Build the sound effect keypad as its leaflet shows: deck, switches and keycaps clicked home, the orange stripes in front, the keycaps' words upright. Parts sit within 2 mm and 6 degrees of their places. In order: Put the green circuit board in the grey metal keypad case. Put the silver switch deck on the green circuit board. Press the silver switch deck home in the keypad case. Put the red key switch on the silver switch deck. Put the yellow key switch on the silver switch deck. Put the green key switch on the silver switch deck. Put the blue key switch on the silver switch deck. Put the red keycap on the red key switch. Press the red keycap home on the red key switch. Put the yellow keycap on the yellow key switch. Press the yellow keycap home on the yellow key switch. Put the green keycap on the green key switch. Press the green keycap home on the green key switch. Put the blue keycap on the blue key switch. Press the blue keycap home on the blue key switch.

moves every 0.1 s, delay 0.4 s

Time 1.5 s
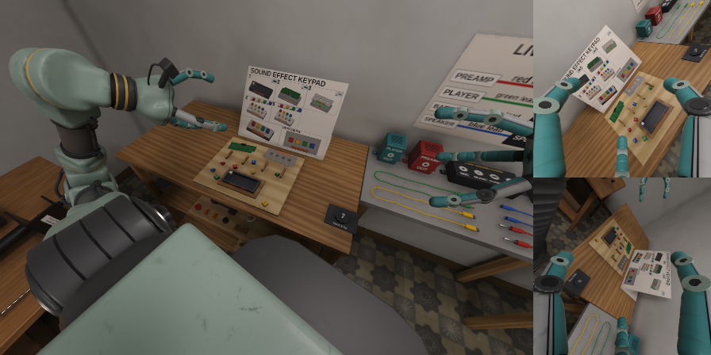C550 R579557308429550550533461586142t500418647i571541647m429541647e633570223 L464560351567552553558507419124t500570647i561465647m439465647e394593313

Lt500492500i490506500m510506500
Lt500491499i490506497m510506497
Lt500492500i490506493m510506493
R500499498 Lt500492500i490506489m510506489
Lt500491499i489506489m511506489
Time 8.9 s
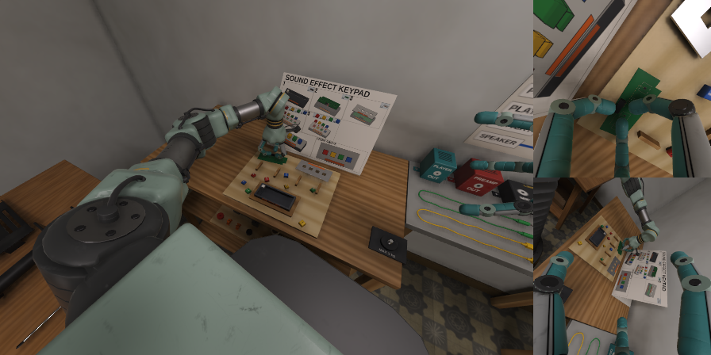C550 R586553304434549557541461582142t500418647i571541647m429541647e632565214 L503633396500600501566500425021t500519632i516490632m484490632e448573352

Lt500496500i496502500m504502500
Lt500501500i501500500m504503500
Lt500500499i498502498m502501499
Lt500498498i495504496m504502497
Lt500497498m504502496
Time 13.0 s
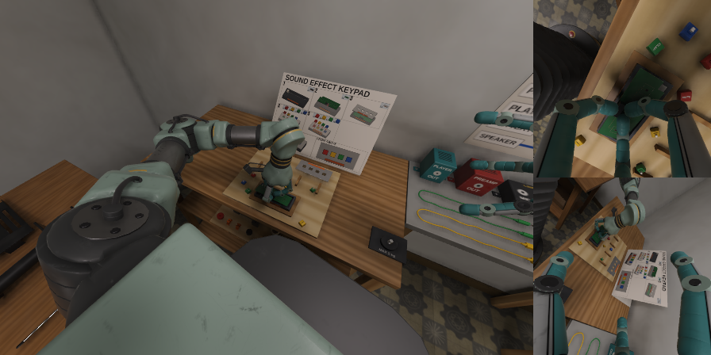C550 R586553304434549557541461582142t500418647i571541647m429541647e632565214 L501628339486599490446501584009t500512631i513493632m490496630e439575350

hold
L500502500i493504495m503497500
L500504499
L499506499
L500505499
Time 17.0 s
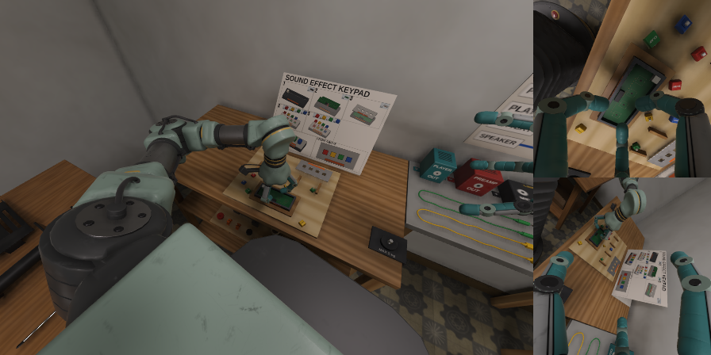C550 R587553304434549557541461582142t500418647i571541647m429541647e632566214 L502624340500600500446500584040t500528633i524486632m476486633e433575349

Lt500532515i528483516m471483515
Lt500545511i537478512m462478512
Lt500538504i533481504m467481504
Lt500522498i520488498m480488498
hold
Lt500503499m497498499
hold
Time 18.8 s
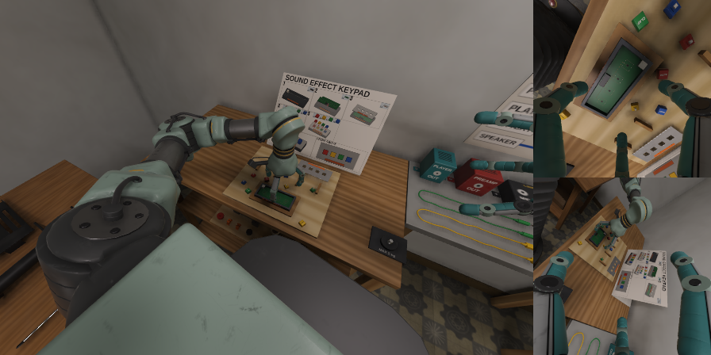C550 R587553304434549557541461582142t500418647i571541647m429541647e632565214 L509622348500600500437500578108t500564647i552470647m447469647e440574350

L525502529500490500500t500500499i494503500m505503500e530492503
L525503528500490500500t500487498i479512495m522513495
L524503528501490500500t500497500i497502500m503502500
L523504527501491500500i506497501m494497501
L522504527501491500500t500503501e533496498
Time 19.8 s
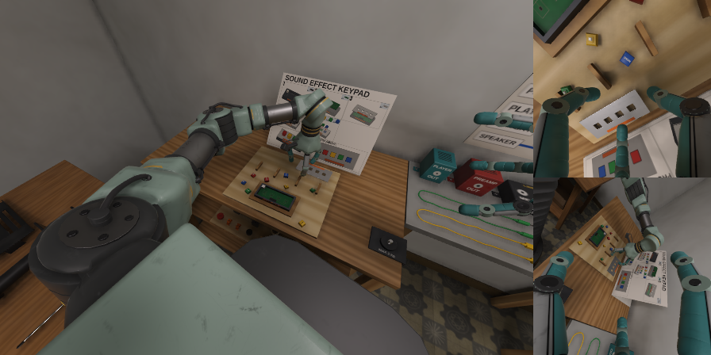C550 R586553304434549557541461582142t500418647i571541647m429541647e631566214 L531625375499600499417499555076t500548647i539477647m461478647e465569353

L499499499
hold
hold
L499503499500499499500
L500507498
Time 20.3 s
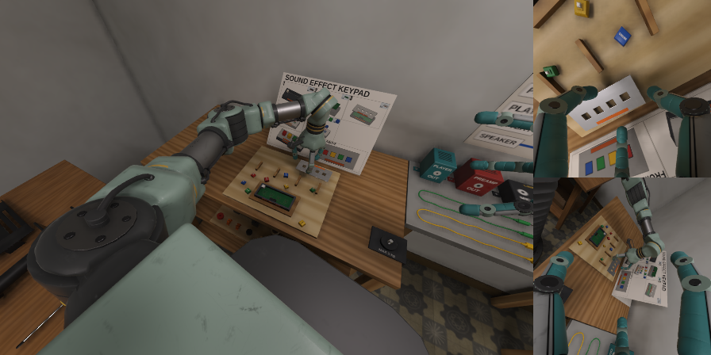C550 R586553304434549557541461582142t500418647i571541647m429541647e631565214 L535626380499600500414499551080t500548647i541476647m459476647e471567352

L500511498
L500511499
L499509499
L499506499
hold
hold
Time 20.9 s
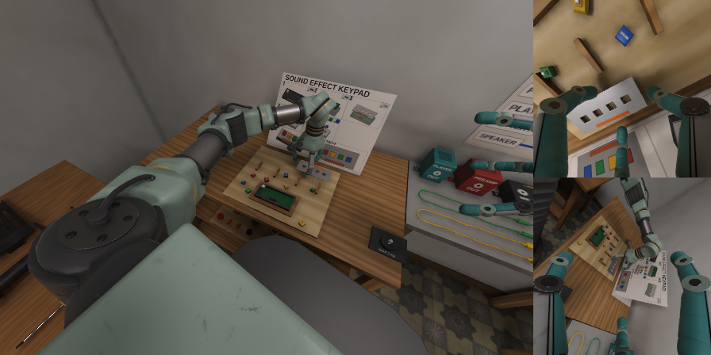C550 R586553304434549557541461582142t500418647i571541647m429541647e631565214 L535629379500600500414500550080t500548647i541476647m459476647e470569352

hold
Lt500495500i496502500m504503500
hold
Lt500495500i496502500m504503500
Lt500495500i496503500m504502500
Lt500495500i495503500m504502500
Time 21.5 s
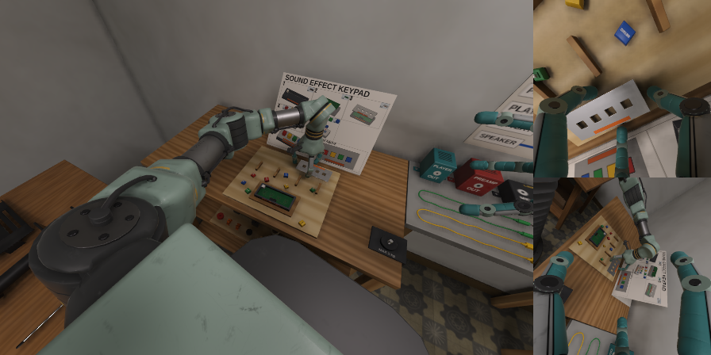C550 R586553304434549557541461582142t500418647i571541647m429541647e631565214 L535632379500600500414500550080t500548647i541476647m459476647e471571351

Lt500494500m504502500
Lt500499500i499500500m501500500
Lt500496499i494503499m506503499
Lt500495498i491505498m508505498
hold
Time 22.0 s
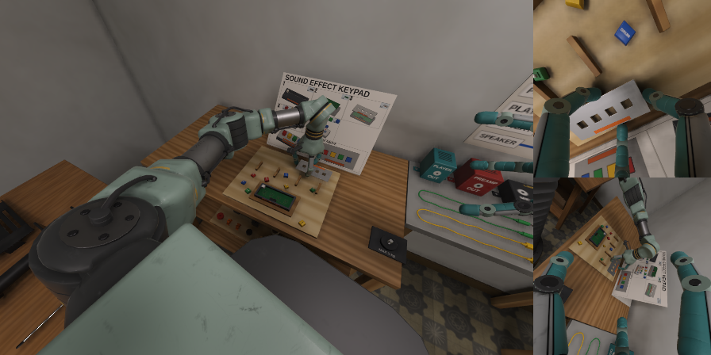C550 R586553304434549557541461582142t500418647i571541647m429541647e631565214 L535632379500600500414500550067t500541647i536479647m464479647e471571351

Lt500494499m508504498
L499498499
L499498499t500495499i492504498m507503499
L499498499t500496499m508503499
L499497499i492504498
L499496499t500498500
L499495499m508503498
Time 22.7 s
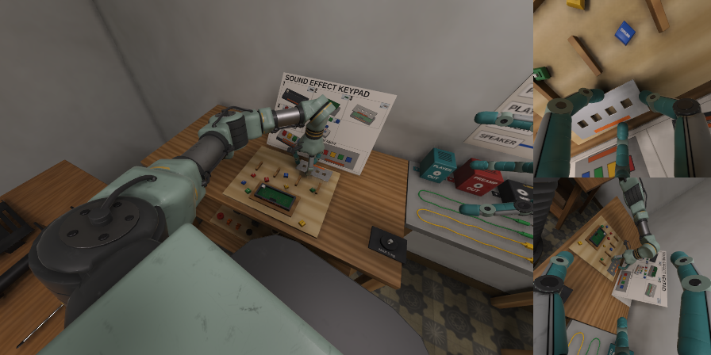C550 R586553304434549557541460582142t500418647i571541647m429541647e631565214 L536631379500600500414500550057t500535646i533482646m467482646e471571352

L499493499
L499490499
L499486499
L499486499
L499490500
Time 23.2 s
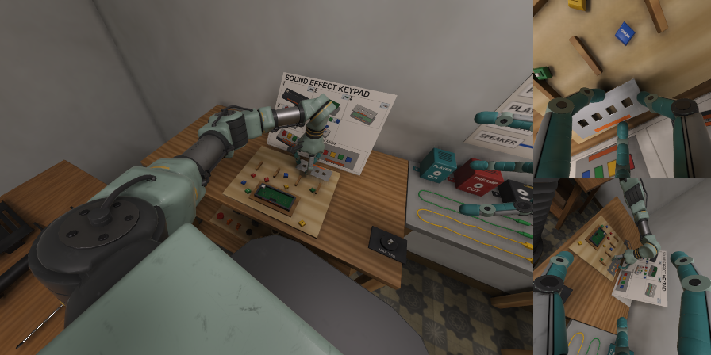C550 R586553304434549557541461582142t500418647i571541647m429541647e631565214 L535630379500600500414500550055t500533645i533483646m467483646e471570352

hold
hold
L499498499
hold
L498497498500503500500
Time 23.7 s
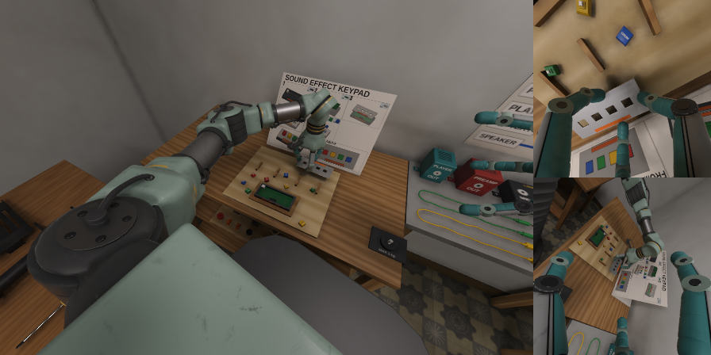C550 R586553304434549557541461582142t500418647i571541647m429541647e631565214 L535626379500600500414500550055t500533646i533484646m467483646e470568352

L497496495499508500500
L494495491499519500500
L490494485500531500500
L487493480500542499500
L486493477500548499500
L485494476499551499500
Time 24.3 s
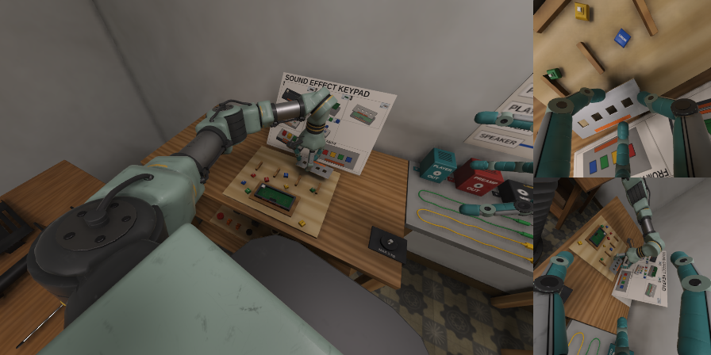C550 R586553304434549557541461582142t500418647i571541647m429541647e631565214 L535625378499600500417500555055t500533646i533484646m467483646e470567352

L485495475500552500500
L485496475500552500500
L485496475500552500500
L484497475499552500500
L484497475499552500500
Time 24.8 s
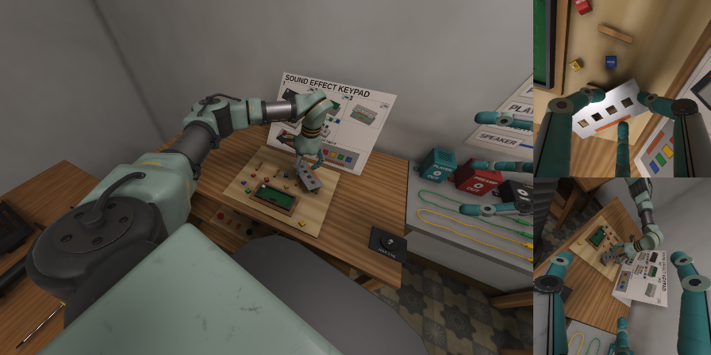C550 R586553304434549557541460582142t500418647i571541647m429541647e631565214 L530623369500600499471501596055t500533646i533484646m467483646e462564354

L485498475500552500500
L485499475500552499500
L485499475500552499500
L484500476500552500500
L485500476500552500500
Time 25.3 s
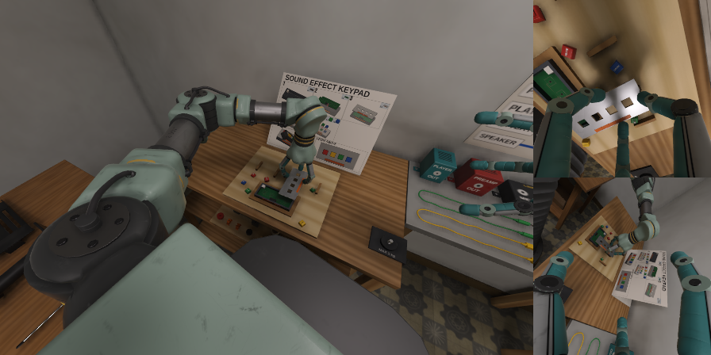C550 R586553304434549557541461582142t500418647i571541647m429541647e631565214 L523622358500600499550501587055t500533646i533484646m467483646e453559355

L485502475500552500500
L485502476500550499500
L486502477500548499500
L488502481500541500500
L491502485500530500500
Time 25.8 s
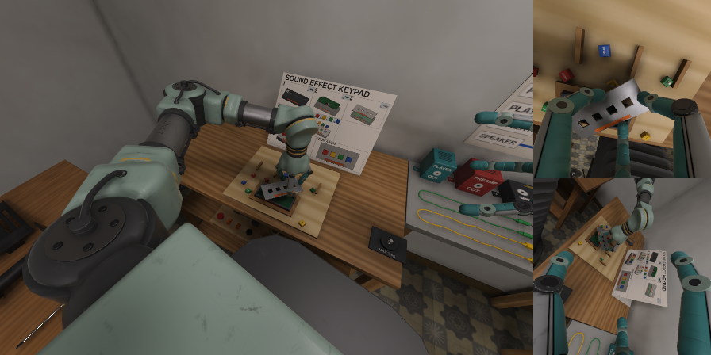C550 R586553304434549557541461582142t500418647i571541647m429541647e632566214 L516623348500600499597500522055t500533646i533484646m467483646e447555355

L494502491499518500500
hold
L499500498
L500499499500500500500
hold
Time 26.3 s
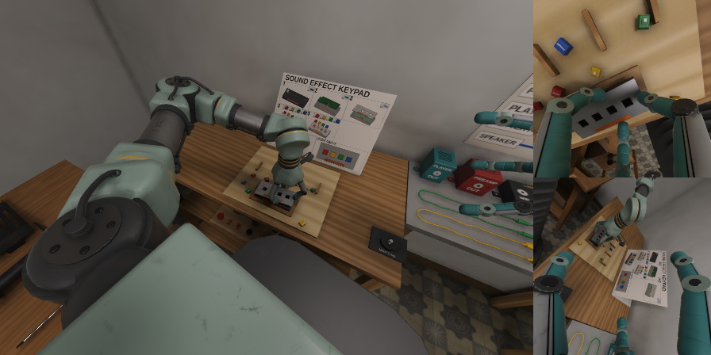C550 R586553304434549557541461582142t500418647i571541647m429541647e632566214 L511625339501600499592499460055t500533646i533484646m467483646e444552355

hold
L499500500500500501500
L498502500
L498503500
L498503500
L499503500
L499503499
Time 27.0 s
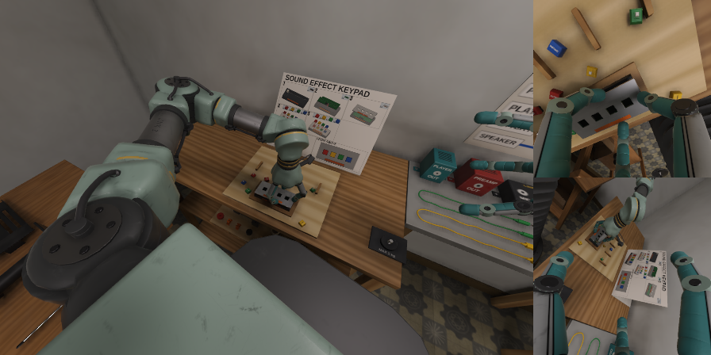C550 R586553304434549557541461582142t500418647i571541647m429541647e632566214 L511625338501600498590499456055t500533646i533484646m467483646e444552355

L500502499
L500502499
Lt500501500i495501499m505501499
Lt500506501i500498500m500498500
Lt500509501i504496501m497496501
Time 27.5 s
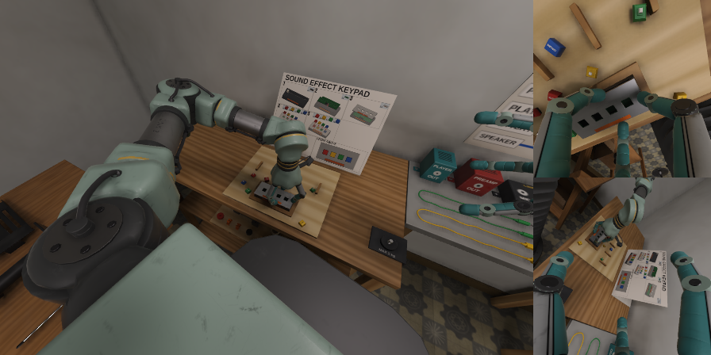C550 R586553304434549557541461582142t500418647i571541647m429541647e632565214 L511627339500600498590499456055t500533646i533484646m467483646e444553355

Lt500509501i504495501m496495501
Li505495501
Lt500502500m497497500
Li501499500
L499498499m500500499
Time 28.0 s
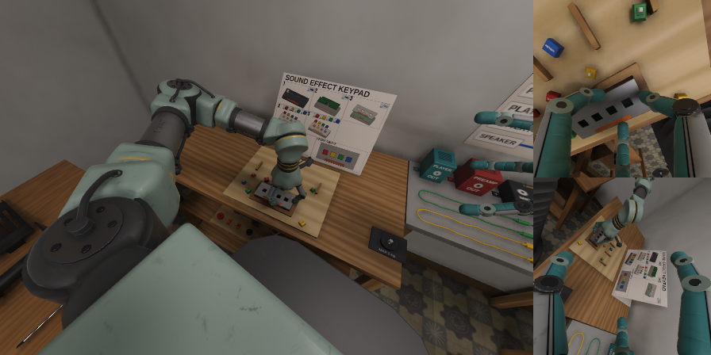C550 R587553304434549557541460582142t500418647i571541647m429541647e632566214 L511628339500600498590499456059t500538646i533483646m467482646e444553355

L499494499i499501500m501501500
L499490499t500496500i496503500m503502500
L498490500501501500500t500488500i489506500m510506500
L495494501t500488500i489506500m510506500
L490498504t500488500i489506500m510506500
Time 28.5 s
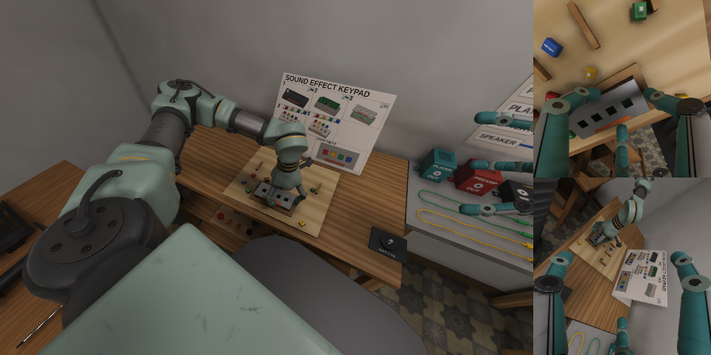C550 R586553304434549557541461582142t500418647i571541647m429541647e632566214 L511628339500600498590499456070t500543647i537478647m463478646e444553355

L486499506501500500500t500488500i489507500m510506500
L484499507t500488500i489507500m510506500
L484499507502501500500t500489500i490506500m511506500
L487499506t500495500i494503499m505503500
L491499503t500497500i496502499m505503500
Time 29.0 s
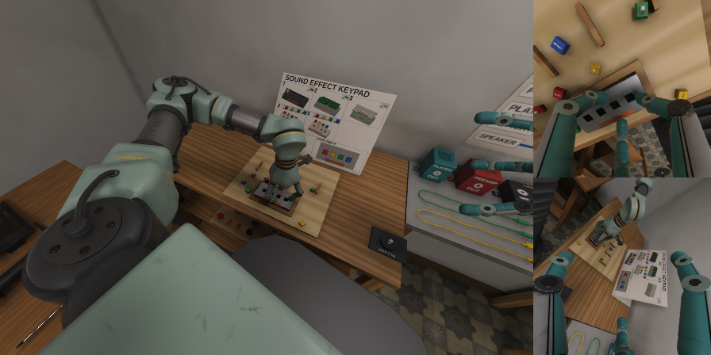C550 R586553304434549557541461582142t500418647i571541647m429541647e631565214 L508625340500600499589500455042t500528647i525485647m474485647e442552355

Lt500497499i495503498m504502498
L498499500t500494497i492505496m507504496
Lt500499500i500500501m501501500
Li501499501
Lt500499500i498501500m502501500
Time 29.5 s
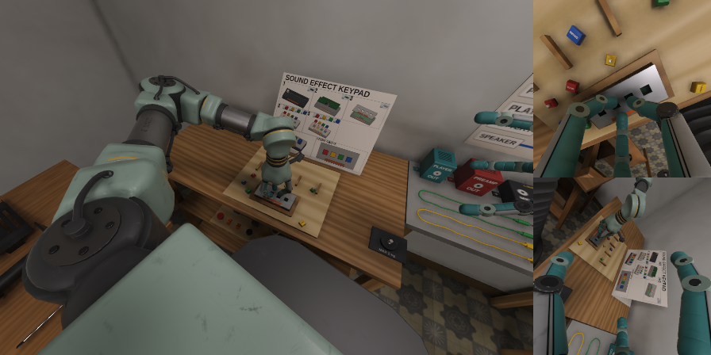C550 R587553304434549557541461582142t500418647i571541647m429541647e632566214 L503625342500600500589500454017t500516647i514492647m485491647e436551354

Lt500498501i500500501m501501501
Lt500498499i498501499m502501499
Lt500495498i494504497m506503497
Lt500500501i501500500m501500500
Lt500501501
Li503498502m498499502
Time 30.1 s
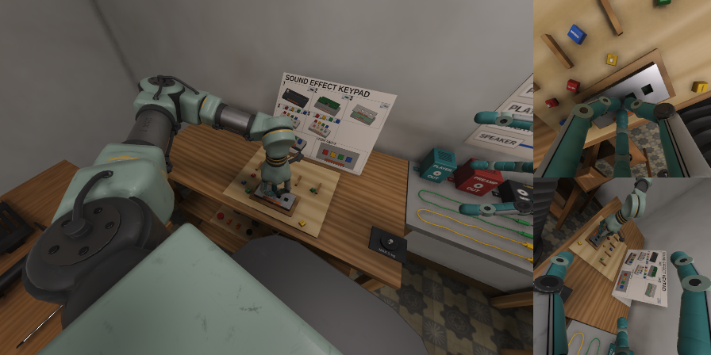C550 R586553304434549557541461582142t500418647i571541647m429541647e632566214 L503625343500600500589500454008t500512646i510494646m489494646e435551353

Lt500501500
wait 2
L500501498t500495500i496502500m504502500
L500503498
L500505498t500495500i495503500m504503500
L499506499t500496500i495503500m504503500
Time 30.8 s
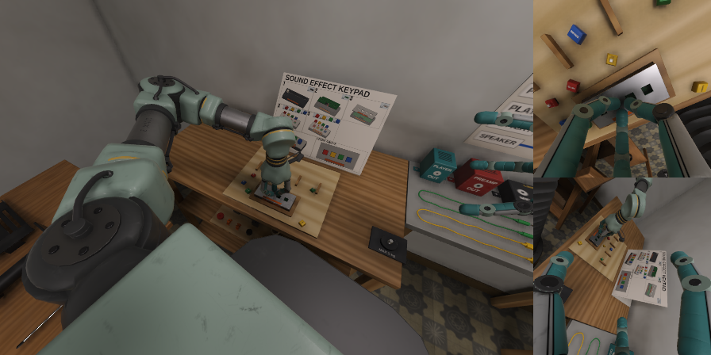C550 R586553304434549557541461582142t500418647i571541647m429541647e632566214 L503625343500600500589500454008t500512646i510494647m490494646e435551353

L499508499t500496498i495503497m505503497
L499512499t500495498i494504497m506504497
L499516499m507504497
L499518498t500495498m506503498
L499518499
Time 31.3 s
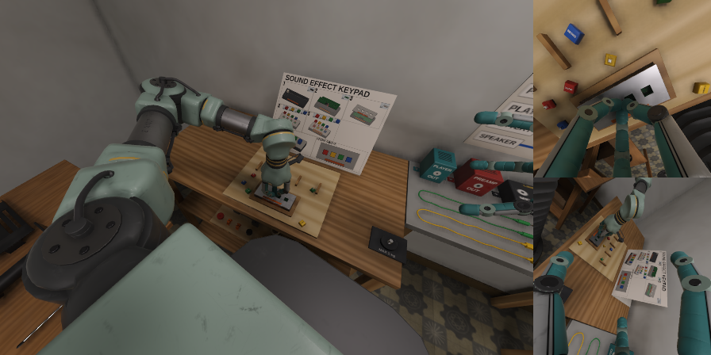C550 R586553304434549557541460582142t500418647i571541647m429541647e632566214 L503627342500600501589500454000t500507647i507496648m493496648e436552354

Lt500490495i487508493m513507493
Lt500487493i484510490m516509490
Lt500491495i489507494m511506494
Lt500494497i492506496m508505496
L498516498499500500500t500494497
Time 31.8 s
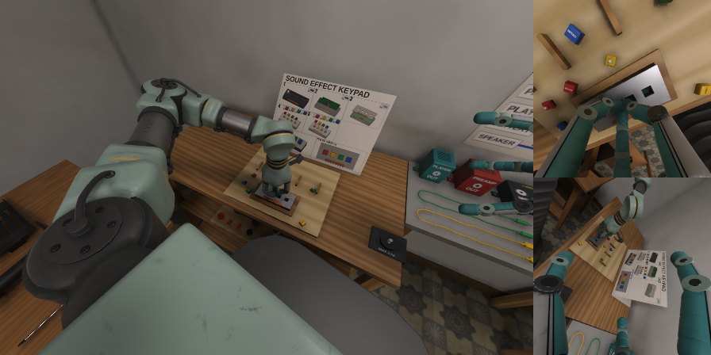C550 R590557303435549558543460581142t500418647i571541647m429541647e634570214 L507632344500600502588501453000t500507647i507496647m493496646e440557356

L498510498
L498503498
L498493498t500498498i497503498m504503498
L498485498t500506500i504499500m496499500
L498484498t500511500i509496500m492495500
Li509495500m492495500
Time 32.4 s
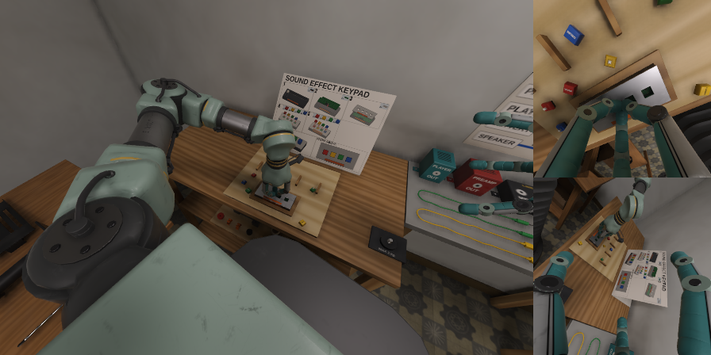C550 R590558304435549558543460581142t500418647i571541647m429541647e634570214 L507632344501600501588500453000t500506647i506496646m494496646e440557356

Lm494496501
hold
L500498500
Lt500501500
Lt500510503i508495503m491495503
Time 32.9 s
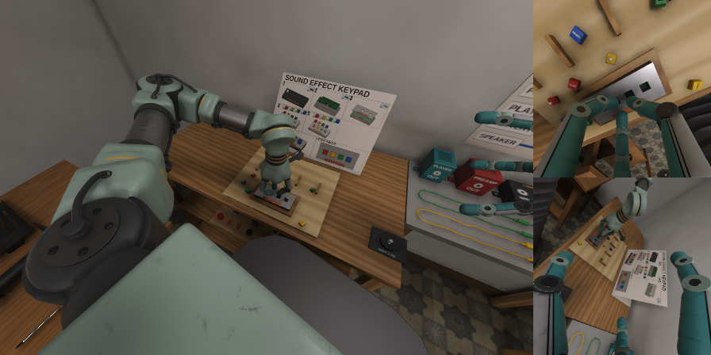C550 R586553304434549557541460582142t500418647i571541647m429541647e632565214 L503623342500600501589500454016t500517647i514492646m487492646e435550353

Lt500530506i525485506m474485506
Lt500547503i543475503m456475503
Lt500552496i545474497m454474497
Li532482494m468482494
hold
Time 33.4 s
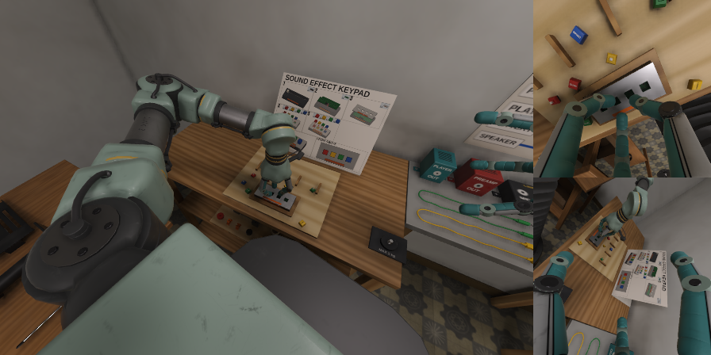C550 R586553304434549557541461582142t500418647i571541647m429541647e632565214 L503623342500600500589500454031t500524649i520488648m480488649e435550353

hold
hold
hold
L499498500t500487500i493504500m507504499
L498498501500498500500i490506500m510506500
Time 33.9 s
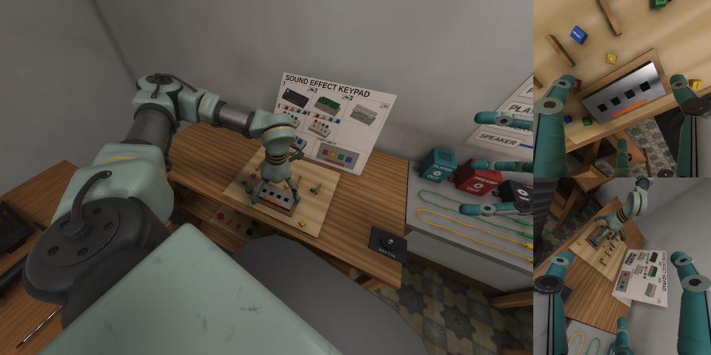C550 R586553304434549557541461582142t500418647i571541647m429541647e632565214 L503623342500600500589500454142t500581647i570460647m430460647e435550353

L496497504500496500500t500489500i490505500m509505500
L494498506500494500500t500494499i491505499m509505499
L493498507500494500500t500495500i491505500m509505500
L493498507500493500500t500495500i490506500m509505500
L493498507500493500500t500494500i490506500m510506500
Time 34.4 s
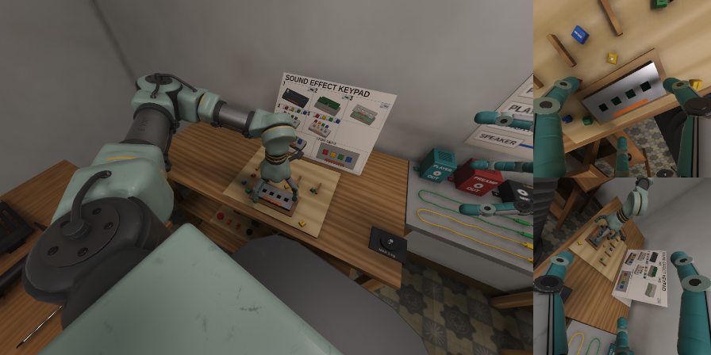C550 R586553304434549557541461582142t500418647i571541647m429541647e632565214 L503623343500600500590500456126t500570647i562464647m438464647e435550353

L493498508500492500500t500493500i490506500m510505500
L493499508500492500500t500492500i490506500m510506500
L493499508500492500500t500492500i490506497m510506498
L493499507500493500500t500492500i490506493m510506494
L493499507501493500500t500492500i490506489m510506490
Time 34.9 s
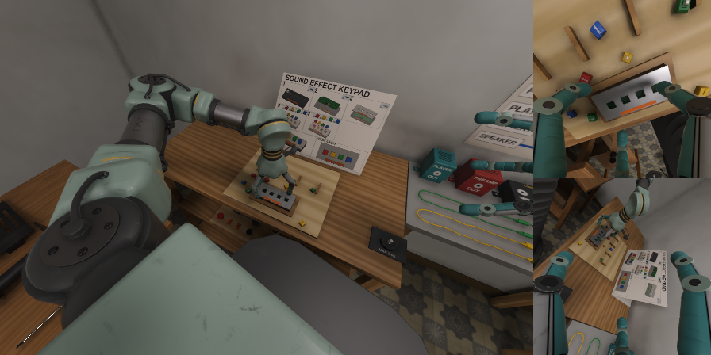C550 R586553304434549557541461582142t500418647i571541647m429541647e632565214 L500622346500600500594500465099t500561647i548473647m452472647e431550352

L493499507501493500500t500491499i489506489m511506488
L493500508500492500500t500488493i490506493m510506492
L493500508500493500500t500488490i491505497m509505496
L493500508500493500500t500488488i494503499m508505499
L493500507500493500500t500489492i495503499m505503499
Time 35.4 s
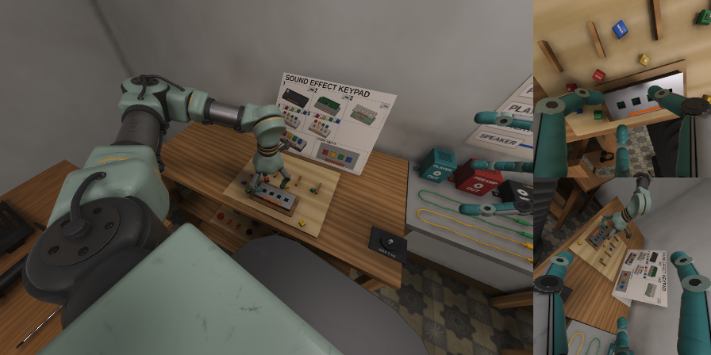C550 R586553304434549557541461582142t500418647i571541647m429541647e632566214 L497622350500600501597500477065t500548647i531482638m468482639e428550351

L493500507500492500500t500492496m504502500
L493500507500492500500t500494499m502501500
L493500508500492500500t500495500
L493501508500493500500t500496500
L493501508501493500500t500496499i499501499m502501499
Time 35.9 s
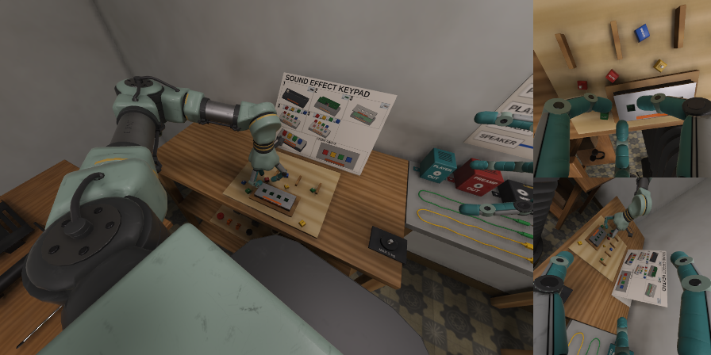C550 R586553304434549557541461582142t500418647i571541647m429541647e632566214 L494623354500600500599500488034t500529633i520488633m480489633e425550350

L493502507501493500500t500495498i495503497m506503497
L493502507500492500500t500499499i498501499m502501498
L493502507500492500500t500500501i501499501m498499501
L493502507500492500500
L493502508500493500500
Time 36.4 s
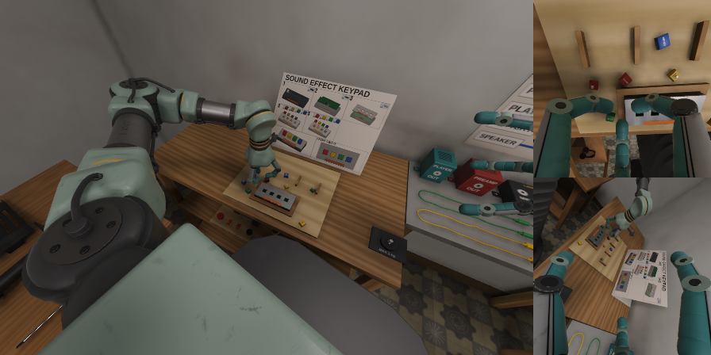C550 R587553304434549557541461582142t500418647i571541647m429541647e632566214 L491624358500600501600500500026t500522632i518490632m482490632e422551349

L493503508500493500500
L493503508500493500500
L493503507500492500500
L494503507501492500500
L494503507501493500500
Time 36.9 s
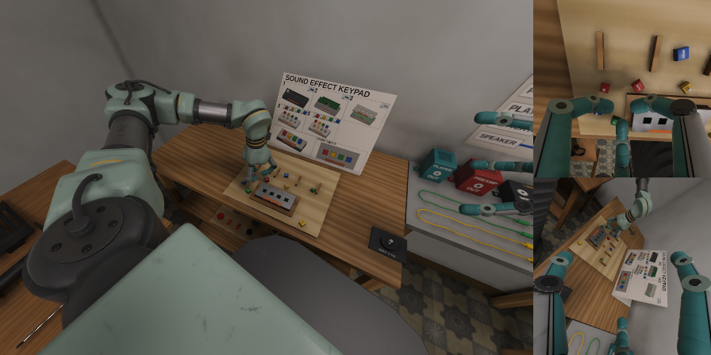C550 R587553304434549557541461582142t500418647i571541647m429541647e632566214 L488626361500600500599500512026t500521633i518489632m482490633e420552348

L494503507500493500500
L493503507500494500500
L495503505500495500500
L496502503500496500500
hold
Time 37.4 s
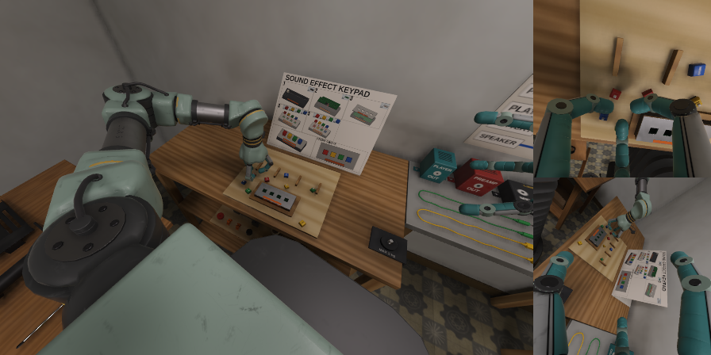C550 R587553304434549557541461582142t500418647i571541647m429541647e632566214 L485628365500600501597500523026t500521633i518489632m482489633e419553348

hold
L500499499
hold
hold
L501503500501499500500
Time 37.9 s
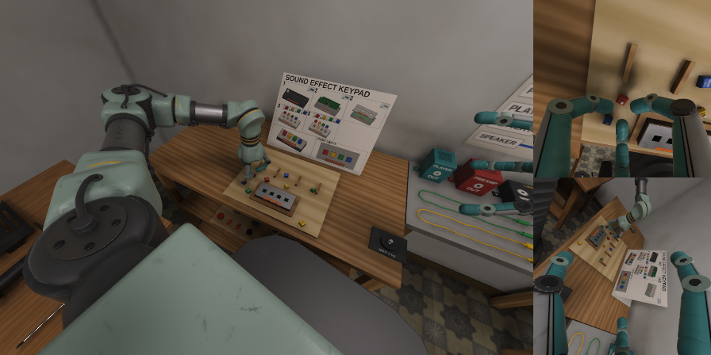C550 R587553304434549557541461582142t500418647i571541647m429541647e632566214 L483629367500600500595500530026t500521633i518489632m482489633e418554347

L502507500
L502510500
L501510500500499500500
L500508500
L500506499
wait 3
